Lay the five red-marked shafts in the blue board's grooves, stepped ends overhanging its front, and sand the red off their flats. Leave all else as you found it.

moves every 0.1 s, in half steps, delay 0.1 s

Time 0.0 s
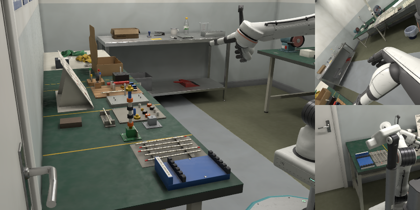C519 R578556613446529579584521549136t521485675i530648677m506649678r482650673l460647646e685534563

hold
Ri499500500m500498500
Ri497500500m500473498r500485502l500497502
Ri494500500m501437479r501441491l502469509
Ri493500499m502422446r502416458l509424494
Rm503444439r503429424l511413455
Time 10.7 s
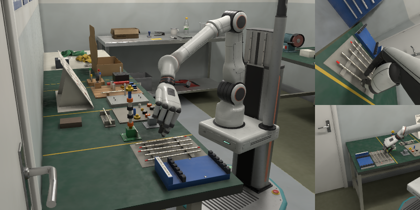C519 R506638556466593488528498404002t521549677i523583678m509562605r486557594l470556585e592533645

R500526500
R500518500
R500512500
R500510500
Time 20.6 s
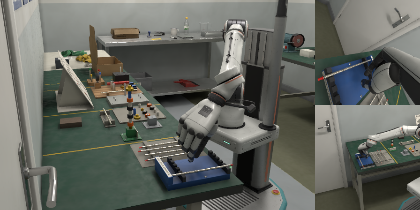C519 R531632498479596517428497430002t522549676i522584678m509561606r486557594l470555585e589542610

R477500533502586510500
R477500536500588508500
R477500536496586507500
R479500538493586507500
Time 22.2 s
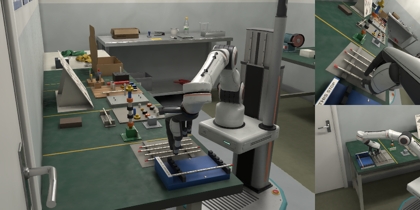C519 R517638522498600501472499596002t522549676i522584678m509561606r486557594l470555585e572565586

R500498503
R500500503500500500500
hold
hold
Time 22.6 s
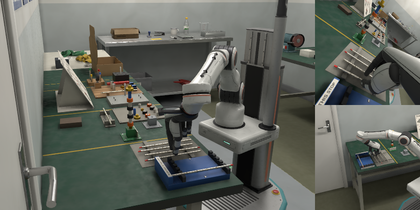C519 R516638522498600501472498596002t522549676i522584678m509561606r486557594l470555585e571565585

R499506501
R497516500
R499520501
R499516501499500501500
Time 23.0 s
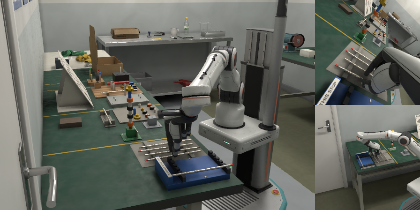C519 R516642522498600502472498596002t522549676i522584678m509561606r486557594l470555585e571566585

R500512503
R500510503
R500504503
hold
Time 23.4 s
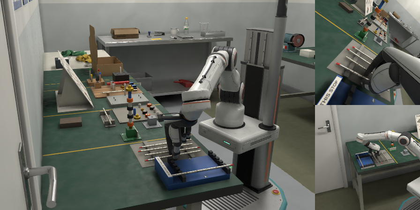C519 R516644522498600501472498596002t522549676i522584678m509561606r486557594l470555585e571566585

hold
Rt500502500i500497500
Rt500504500i501495500
Rt500504500
Rt500504500i501495500
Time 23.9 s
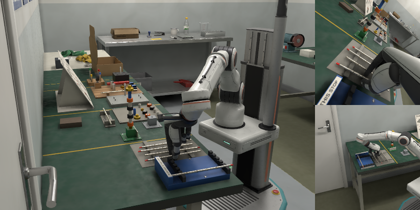C519 R516644522498600501472498596000t522551677i523580678m509561606r486557594l470555585e571566585

Rt500501500i500495500
Rt500502499i500496499m500500499
Rt500506498i500494497m500500496r500501497l500501497
Rt501510497i502492496m500499495r500500496l501500496
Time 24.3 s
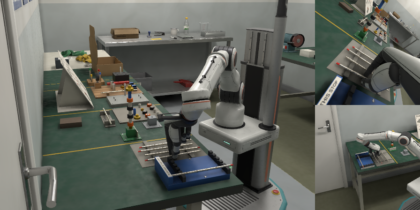C519 R516644522498600501472498596000t522552677i523578679m509561605r486557594l470555585e571566585

Rm500500495r500500496l501501496
Rt501510497i502492497m500500495r500500496l501501496
Ri501491497m501500495r500500496l501501496
Rm501500496r500501496
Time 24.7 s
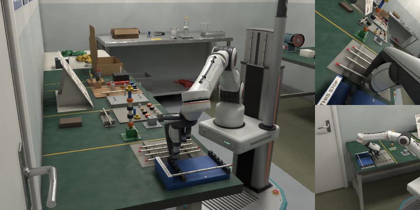C519 R516644522498600501472498596000t522554676i524578678m509562599r486557588l470557579e571566585

Rm500500496r500501496l500501497
R500496503m500500496r500501496l500501497
R500486503m500500496r500501496l500501497
R501474501m500501496r500501497l500501497
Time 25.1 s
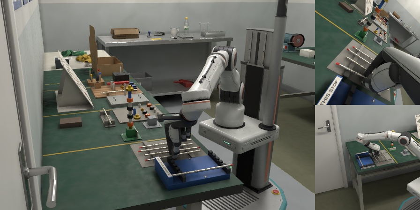C519 R516644522498600501472498596000t522554676i523578678m509562593r486558583l470558575e571566585

R501458501500498500500
R503446500500492500500m500502498r499502498l500501498
R507450496500476500500
R511462488501456501500
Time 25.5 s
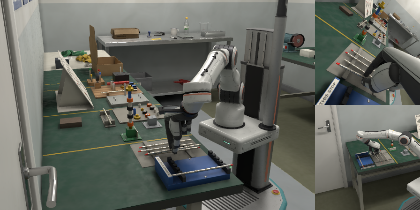C519 R516635521498600501467499595000t522554676i523578678m509563590r486559580l469559572e573563587

R515478484501438501500
R516492482500430500500
R519498482499426499500
R519498482499424499500
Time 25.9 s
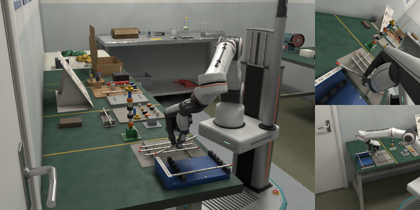C519 R519631517498600501428497569000t522554676i523578678m509564590r486560580l469559572e581552596

R518496481497424500500
R519498480496424499500
R519498480497422497500
R519498480497422497500
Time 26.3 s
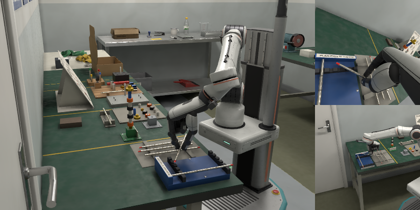C519 R523631513498600501404498526000t522554676i523578678m509564590r486560580l469559572e585545606

R518496481496424499500
R518496481496426499500
R518496481496424499500
R518498481496426499500
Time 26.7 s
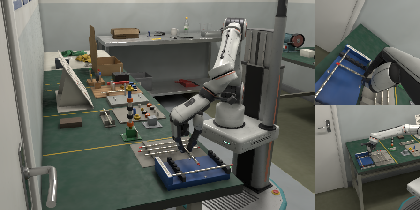C519 R528631507499600500407499462000t522554676i523578678m509564590r486560580l469559572e588538620

R516496482496434499500
R514496485496442499500
R512496487496448499500
R510498490496452499500
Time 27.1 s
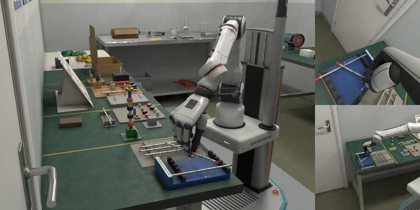C519 R531631503498600500436499423000t522554676i523578678m509564590r486560580l469559572e587537623

R510498490496456499500
R510498490496456499500
R510498490494454497500
R510498490494456497500
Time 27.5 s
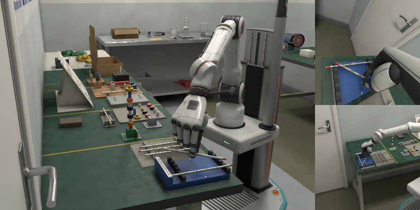C519 R533631501498600499466498406000t522554676i523578678m509564590r486560580l469559572e585538623

R507496490491456497500
R510498490489456498500
R508498491484458496500
R510502490481460496500
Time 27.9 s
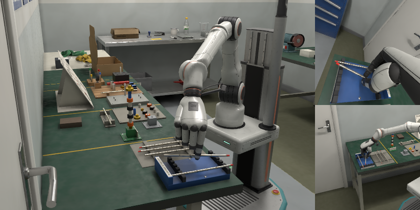C519 R536631498499600493499493400000t522554676i523578678m509564590r486560580l469559572e581539620

R507508487483462495500
R508514486487470496500
R505518488
R504514493
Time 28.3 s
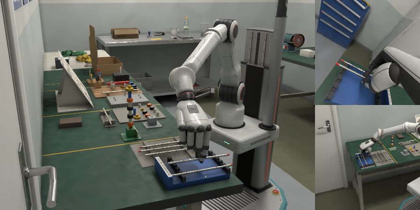C519 R538634494503599483523483404000t522554676i523578678m509564590r486560580l469559572e576542616

R501504499499500499500
hold
R500496503499500499500
hold
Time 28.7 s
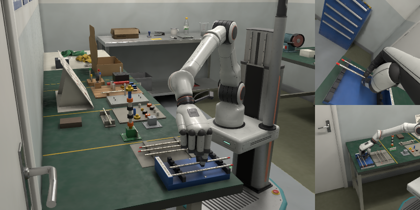C519 R538635493503598483523483404000t522554676i523578678m509564590r486560580l469559572e576542615

hold
R500500503493500496500
R499502501484500493500
R494504500477500492500
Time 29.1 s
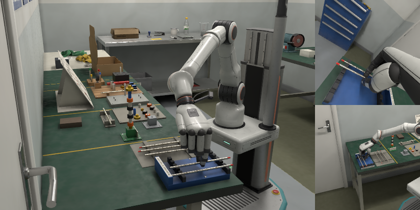C519 R538636493506598479523479405000t522554676i523578678m509564590r486560580l469559572e575542616

R494504500473500491500
R494506500479502494500
R496508502
R499508501
